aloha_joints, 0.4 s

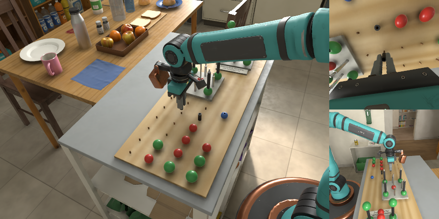R joints 11 -3 116 0 67 -10, 593 -100 61, 0 0 -100, 0 100 0, 12. Camera 288 502 689, 39 -61 -69, -88 -47 -7
[0.185, -0.052, 2.018, -0.002, 1.167, -0.180, 0.11]

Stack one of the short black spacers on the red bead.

[0.247, -0.073, 1.864, -0.002, 1.343, -0.241, 0.00]
